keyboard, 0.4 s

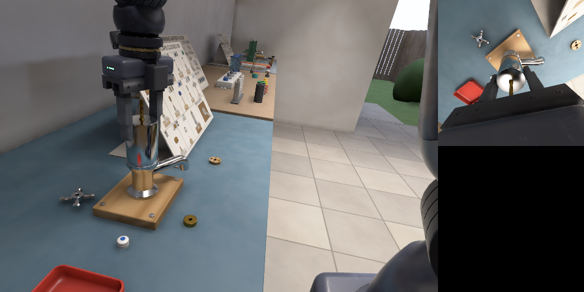R -119 179 437, 0 100 0, 52 0 85, 55. Camera 1194, 4 42 91, 99 -11 0

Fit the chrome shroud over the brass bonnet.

> a1 r8 w1 x10
